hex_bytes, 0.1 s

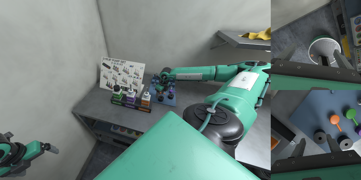R 205 557 514, -1 100 0, 76 1 65, 62. L -423 510 65, 0 100 0, 77 0 64, 110. Base. Head -40 44. Camera 629, 0 70 72, 100 0 0

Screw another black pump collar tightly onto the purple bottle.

7CD8298287FC7F47BF6EA800800800800800800000800800800800800
